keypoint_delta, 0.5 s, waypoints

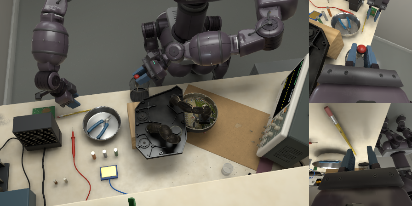R -292 1089 677, 36 93 10, -28 0 96, 35. L -32 1000 730, -81 44 -38, -42 1 91, 22. Camera 1138, 3 85 52, 100 -3 0

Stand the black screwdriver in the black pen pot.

R461506457 L490530495511505482493505522
